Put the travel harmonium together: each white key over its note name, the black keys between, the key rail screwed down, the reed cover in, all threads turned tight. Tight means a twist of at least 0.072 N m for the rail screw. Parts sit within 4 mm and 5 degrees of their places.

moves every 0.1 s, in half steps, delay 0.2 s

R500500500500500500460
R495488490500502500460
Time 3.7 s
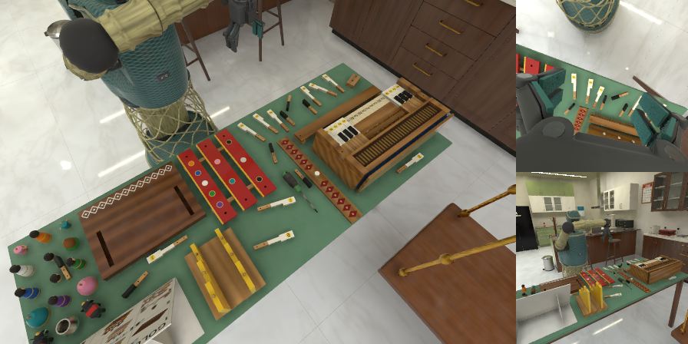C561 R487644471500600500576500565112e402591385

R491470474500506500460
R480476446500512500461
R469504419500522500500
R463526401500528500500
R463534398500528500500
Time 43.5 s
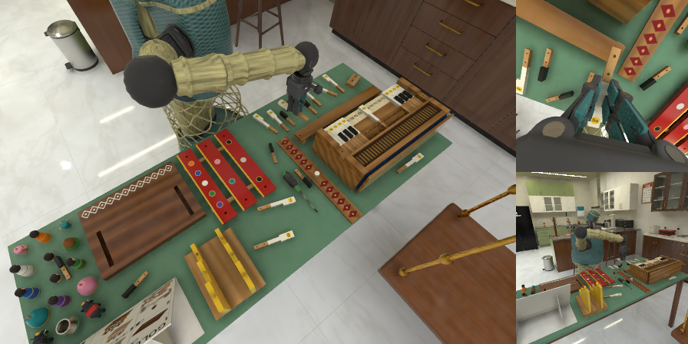C561 R540686430499600500430499429012e442599367

R607484511499504498500e581506538
R607486511499504496500e582506542
R607486511499504496500e579506545
R607484511499504498500e580508549
R607486511499504498500e579512551
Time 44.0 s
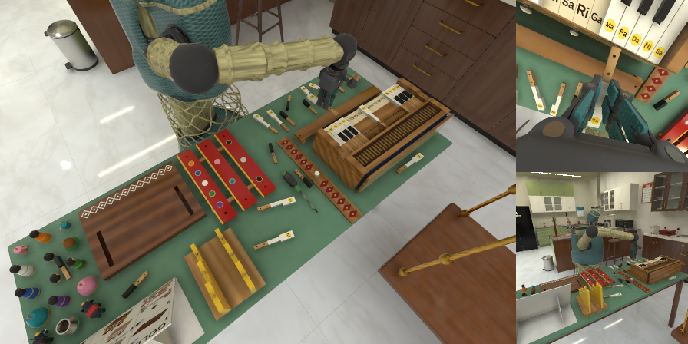C561 R569682433499600501427500432012e465600377

R607486511499506498500e578514554
R605486512e578520558
R607484511497504499500e577524563
R607486511497504497500e579526569
R607486511499504496500
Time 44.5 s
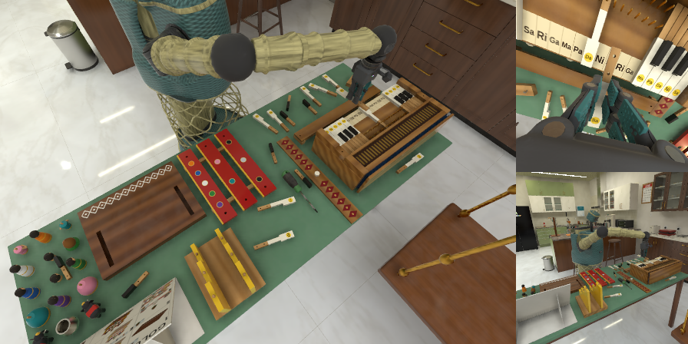C561 R598677437499600501424500435012e487604392

R607486511499504498500
R609486510497504499500
R605494512497504497500
R592512510497504497500
R572530505497504497500
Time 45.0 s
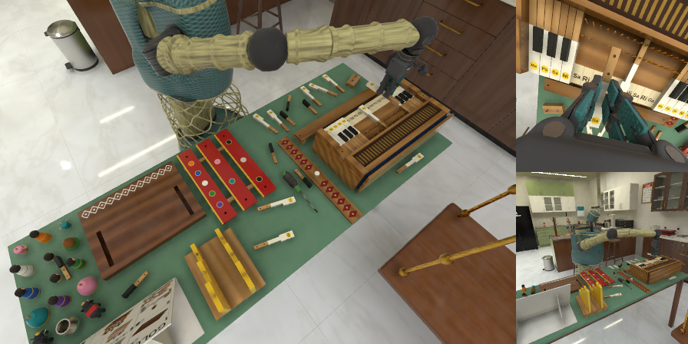C561 R627673440498600501422500438012e510613415

R541542502
R515540499
R501522497499502498500
R500506500
hold
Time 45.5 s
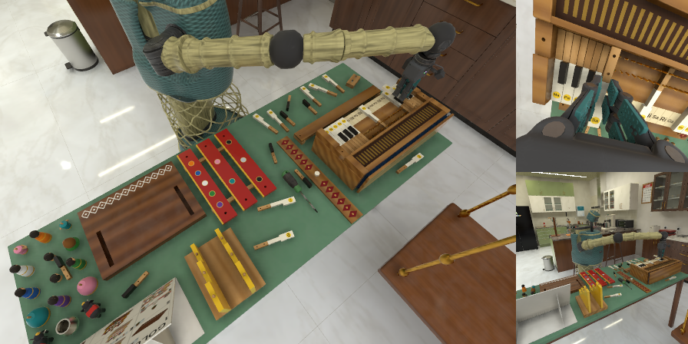C561 R643681442500600500420500440012e523627432

hold
R499500498
hold
hold
hold
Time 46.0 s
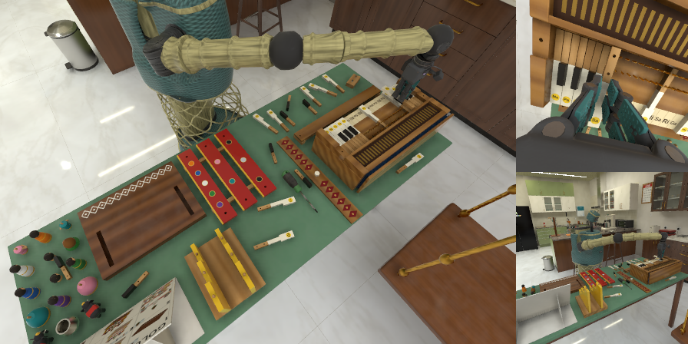C561 R643681442500600500420500440012e523627432

R497502499
R497506499
R497508499
R499510498
R500510500
R500512500
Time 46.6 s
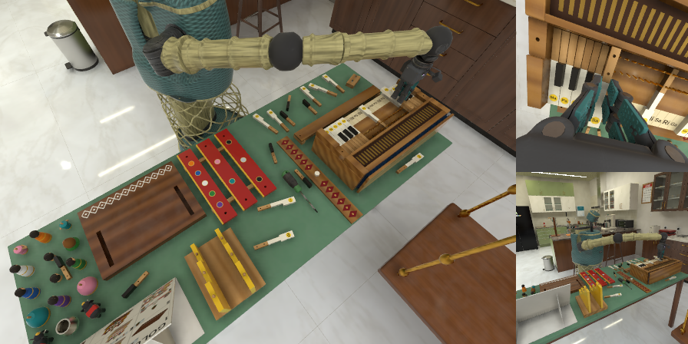C561 R642683442500600500420500440012e522627431

R500512500
R500510500
R500510500
R498510501
R498512501
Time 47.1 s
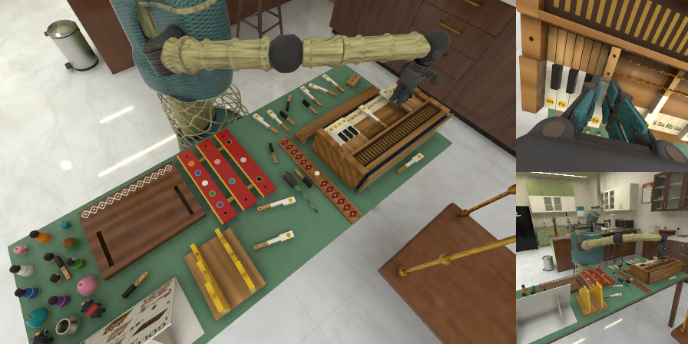C561 R642686441500600500420500440012e523629430

R500512500502500499500
R500510500
R500506500
R501502502500502500500
hold
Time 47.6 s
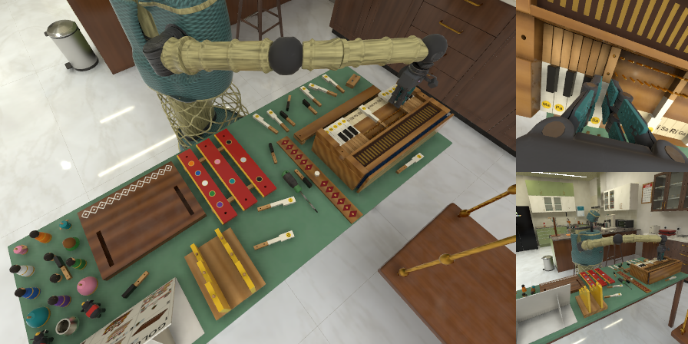C561 R642689441500600501420501440012e522630429

R500500500
hold
hold
R500500500500500500510
R500500500500500500506
hold
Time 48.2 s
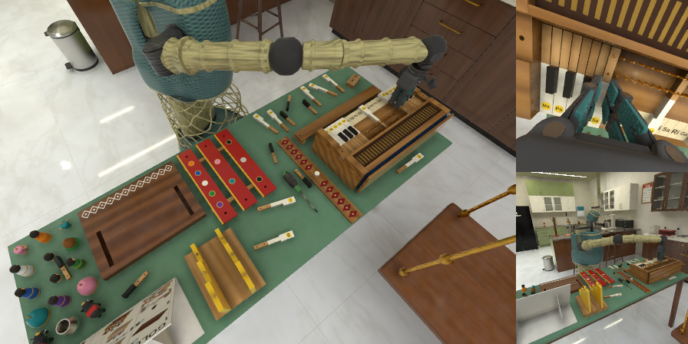C561 R643689441500600501419501441013e522630429

hold
R501500502
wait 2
R499470503
R492442501
R461432500499498498500
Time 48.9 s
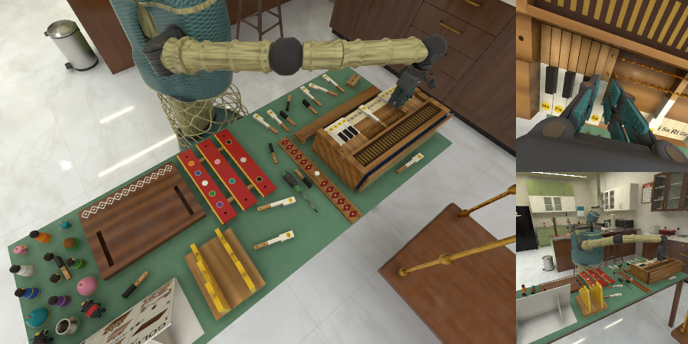C561 R642689441500600501419501441018e523630429

R430448496500496500529
R407474492500496500500
R398498496501496502500
R392510498501496502500
R392514496503496501500
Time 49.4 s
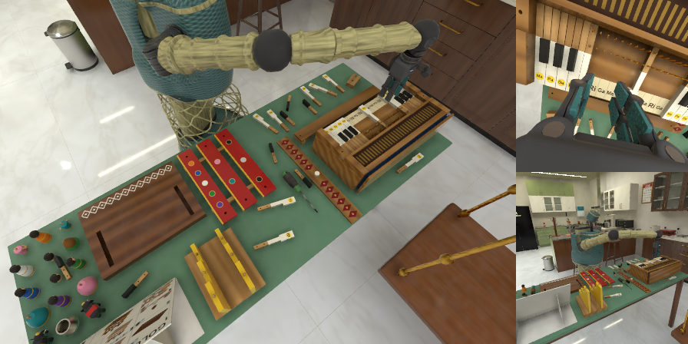C561 R627677441501600500421501439047e511615415

R391514494503496501500
R392514496501496504500
R394514497501496504500
R394514497501496502500
R392516496501496502500
